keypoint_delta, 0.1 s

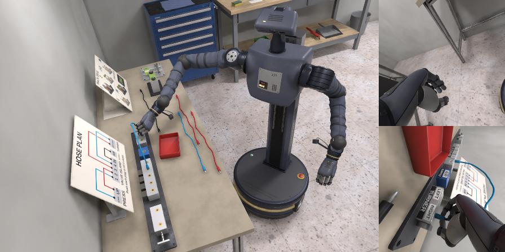R -430 1019 1157, -86 50 -2, 2 0 -100, 0, tips 15 36 105, 18 58 108, 7 44 67, -10 42 59, -21 41 53. L 533 1278 923, 0 100 0, 62 0 78, 15, tips 15 -32 124, 21 -62 125, 4 -62 126, -12 -63 122, -28 -65 109. Base. Camera 1936, -9 66 75, 99 13 0

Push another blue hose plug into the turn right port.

R500498500500500510500501491t503493502i499507500m500500506r500499506l500499505 L500500500503499504497499497t500501501i500500500m500500500r500500500l500500500 B500500500
